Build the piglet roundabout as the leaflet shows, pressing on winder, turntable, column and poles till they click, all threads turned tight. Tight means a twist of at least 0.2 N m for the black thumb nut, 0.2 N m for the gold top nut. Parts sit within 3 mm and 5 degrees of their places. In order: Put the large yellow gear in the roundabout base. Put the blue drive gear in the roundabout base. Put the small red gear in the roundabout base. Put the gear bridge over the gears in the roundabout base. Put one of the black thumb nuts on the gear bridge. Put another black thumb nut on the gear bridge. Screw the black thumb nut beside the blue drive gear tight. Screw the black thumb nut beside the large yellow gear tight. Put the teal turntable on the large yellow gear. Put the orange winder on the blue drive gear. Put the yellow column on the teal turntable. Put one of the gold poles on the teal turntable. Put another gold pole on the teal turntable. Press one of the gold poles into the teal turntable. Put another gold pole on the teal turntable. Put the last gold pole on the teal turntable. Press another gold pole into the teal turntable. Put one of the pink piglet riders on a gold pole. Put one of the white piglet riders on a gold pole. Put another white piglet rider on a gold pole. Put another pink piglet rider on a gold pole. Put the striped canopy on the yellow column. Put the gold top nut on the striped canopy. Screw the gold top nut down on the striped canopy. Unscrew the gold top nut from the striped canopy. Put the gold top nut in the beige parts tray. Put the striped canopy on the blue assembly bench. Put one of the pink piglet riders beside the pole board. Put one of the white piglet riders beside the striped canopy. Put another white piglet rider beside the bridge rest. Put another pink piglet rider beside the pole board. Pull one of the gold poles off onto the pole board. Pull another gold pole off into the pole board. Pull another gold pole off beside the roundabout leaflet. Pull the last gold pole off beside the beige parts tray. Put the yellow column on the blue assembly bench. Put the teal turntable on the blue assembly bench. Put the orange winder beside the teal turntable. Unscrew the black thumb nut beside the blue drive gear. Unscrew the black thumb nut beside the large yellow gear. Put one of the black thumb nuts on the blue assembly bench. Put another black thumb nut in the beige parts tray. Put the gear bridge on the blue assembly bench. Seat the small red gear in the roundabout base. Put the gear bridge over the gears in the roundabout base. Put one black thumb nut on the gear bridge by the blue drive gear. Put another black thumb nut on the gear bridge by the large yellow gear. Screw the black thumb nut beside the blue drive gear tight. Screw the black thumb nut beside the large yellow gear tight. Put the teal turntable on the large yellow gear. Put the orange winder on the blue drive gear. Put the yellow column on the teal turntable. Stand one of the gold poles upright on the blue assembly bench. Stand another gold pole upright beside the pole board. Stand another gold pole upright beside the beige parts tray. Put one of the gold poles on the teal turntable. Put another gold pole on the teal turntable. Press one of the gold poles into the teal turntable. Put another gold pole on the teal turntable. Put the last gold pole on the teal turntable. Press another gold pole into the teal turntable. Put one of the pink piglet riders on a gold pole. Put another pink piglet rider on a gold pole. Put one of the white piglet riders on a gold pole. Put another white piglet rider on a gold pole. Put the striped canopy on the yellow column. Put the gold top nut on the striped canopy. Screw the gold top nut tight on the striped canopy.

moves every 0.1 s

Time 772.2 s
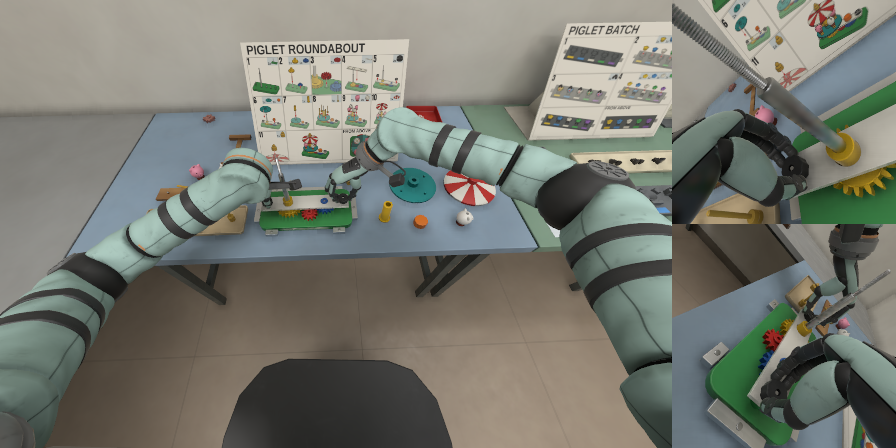C557 R504615344500600500400500498018t514524604i520555605m505556605e580561298 L457616342501600500545500410018t512476604i520445605m504445605e406590281 E501546

Rt498520493m500490496
Rt498518494i498492498m500491497
Ri499493498
Rt499515495i499494498m499493497 Lt503478492i498511497m500511496
